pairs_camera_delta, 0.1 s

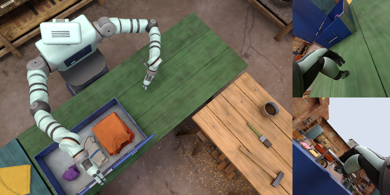R -178 338 927, 44 74 51, 46 30 -84, 8, tips 13 27 104, 18 48 106, 4 48 105. L 1 -83 1497, -2 31 95, 36 -89 29, 24, tips 13 -21 104, 18 -58 106, 3 -58 105. Base. Camera 1470, 2 -31 -95

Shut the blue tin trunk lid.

R: position x=+0 y=+0 z=+0 grip=-8 thumb thumb_x=+0 thumb_y=+4 thumb_z=+0 index index_x=+0 index_y=-6 index_z=+0 middle middle_x=+0 middle_y=-5 middle_z=+0 | L: position x=+0 y=+0 z=+0 rotation rx=+0.0 ry=+0.1 rz=+0.0 grip=-1 thumb thumb_x=+0 thumb_y=+0 thumb_z=+0 index index_x=+0 index_y=+0 index_z=+0 middle middle_x=+0 middle_y=+0 middle_z=+0 | base forward=+0 left=+0 turn_left=+0.0
